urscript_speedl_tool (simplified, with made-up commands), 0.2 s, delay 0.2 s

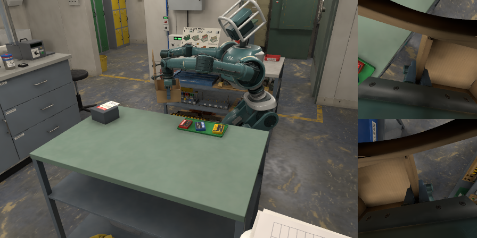R -93 619 1736, 1 100 0, -7 0 100, 9. L -78 623 1527, 1 100 -1, -6 1 100, 9. Base. Camera 706, -1 45 89, 100 3 0

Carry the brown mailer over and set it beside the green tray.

right: speedl(in_tool([0.000, 0.000, 0.000, 0.00, 0.00, 0.00]), a=5)
right: rq_move(254)
left: speedl(in_tool([0.000, 0.000, 0.000, 0.00, 0.00, 0.00]), a=5)
left: rq_move(255)
set_base([0.050, -0.052, 0.19])
